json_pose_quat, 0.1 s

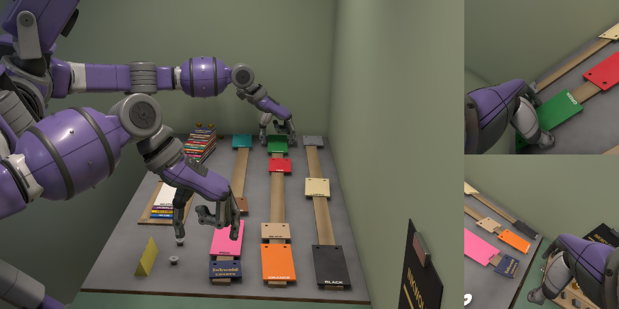R 412 -406 122, 0 0 -100, 96 -28 0, 49, tips 15 3 124, 15 90 126, 6 44 74, -10 40 66. L 736 287 18, 1 0 -100, -96 28 -1, 42, tips 15 -8 124, 15 -85 125, 6 -44 74, -10 -40 66. Base. Camera 286 -1202 558, 19 92 -35, 98 -21 0
{"right": {"position": [0.412, -0.406, 0.122], "rotation": [0.000, -0.800, -0.600, -0.003], "gripper": 0.049, "thumb": [0.015, 0.003, 0.124], "index": [0.015, 0.090, 0.126], "middle": [0.006, 0.044, 0.074], "ring": [-0.010, 0.040, 0.066]}, "left": {"position": [0.736, 0.287, 0.018], "rotation": [0.005, -0.600, 0.800, -0.006], "gripper": 0.042, "thumb": [0.015, -0.008, 0.124], "index": [0.015, -0.085, 0.125], "middle": [0.006, -0.044, 0.074], "ring": [-0.010, -0.040, 0.066]}, "base": [0.000, 0.000, 0.000]}

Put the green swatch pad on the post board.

{"right": {"thumb": [0.015, 0.002, 0.124], "ring": [-0.010, 0.040, 0.065]}, "left": {"gripper": 0.035, "thumb": [0.015, -0.012, 0.124], "index": [0.015, -0.079, 0.125]}}
